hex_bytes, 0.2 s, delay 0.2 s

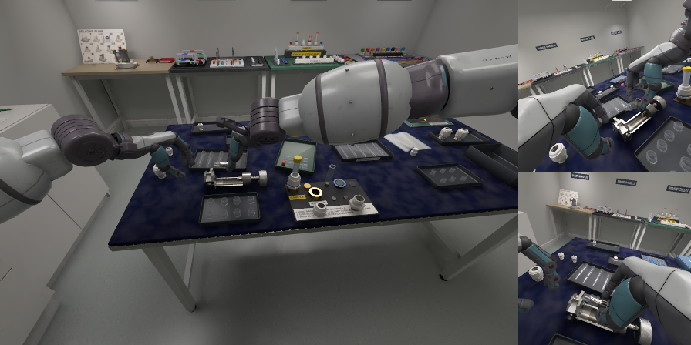R -93 401 524, -39 92 -3, -6 1 100, 12, tips 22 34 153, 23 77 154, 9 56 79. L -231 389 484, 37 92 11, -23 21 -95, 32, tips 21 -32 153, 30 -85 154, 5 -84 154. Base. Head -1 40. Camera 504, 0 65 76, 100 0 0

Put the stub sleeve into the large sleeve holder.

7F48108337F773B7DDFFF8008008008008008008008008008017FD807800800800BA1800800800800800800800800800800800800800800
